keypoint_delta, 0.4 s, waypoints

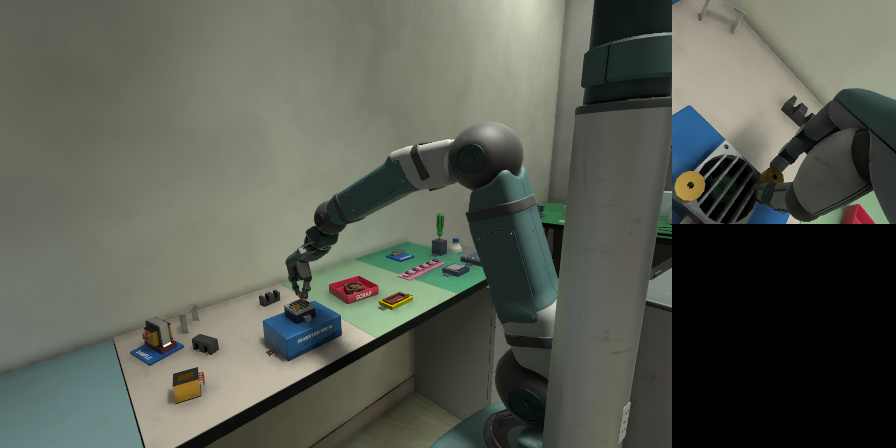R -109 359 808, 0 100 1, -70 -1 72, 6, tips 16 31 125, 16 60 126, 7 44 63. Camera 469, -1 22 97, 100 5 0

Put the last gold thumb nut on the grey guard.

R500501500505501495495501506t500494500i500506500m500500500
